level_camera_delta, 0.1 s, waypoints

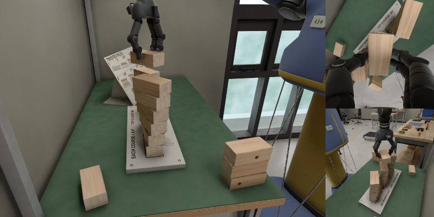R -59 138 776, 0 100 0, 65 0 76, 55, tips 0 -39 176, 15 38 178, -15 38 178. Base. Camera 486, 0 43 90, 100 0 0

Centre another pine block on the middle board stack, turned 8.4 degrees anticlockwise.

R502509504501499499485t500514497i500488498m500488498 B500501499
